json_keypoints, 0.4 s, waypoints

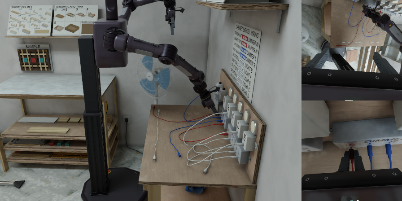R 693 -150 932, 53 -7 -84, -12 -99 0, 11. L 458 262 1408, 7 -50 -87, -7 -87 49, 110. Base. Camera 204 -1640 1622, 4 93 -37, 100 -5 -1
{"right": {"points": [628.8, -141.7, 1033.1, 694.7, -134.4, 931.9, 691.2, -164.7, 932.0]}, "left": {"points": [450.0, 321.2, 1512.0, 453.0, 205.4, 1439.9, 462.7, 318.2, 1376.2]}, "base": [0.0, 0.0, 0.000]}

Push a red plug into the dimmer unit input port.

{"right": {"points": [638.7, -143.1, 1033.6, 705.3, -141.2, 933.3, 702.9, -161.2, 933.4]}, "left": {"points": [452.6, 321.0, 1511.2, 455.5, 205.2, 1439.1, 465.1, 318.2, 1375.4]}, "base": [-0.2, 0.0, 0.000]}
